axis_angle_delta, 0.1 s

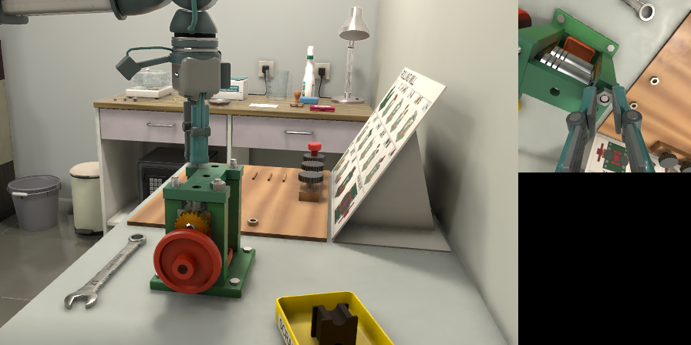R 750 97 166, 0 0 -100, -53 85 0, 16. Base. Camera 931 -569 336, -13 95 -28, 99 14 3

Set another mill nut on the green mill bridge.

position: 0.0 0.0 0.1; rotation: 0.00 0.00 -1.00 11.9; gripper: 3.2
